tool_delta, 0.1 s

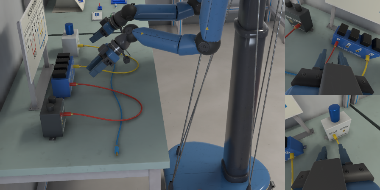R -249 813 1884, -77 61 19, 23 0 97, 40. L -229 812 1545, -75 61 -26, -33 0 94, 40. Base. Camera 914, -1 52 86, 100 2 0

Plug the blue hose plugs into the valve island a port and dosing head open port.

R490492484485500511500 L503437500516501489500 B500500500
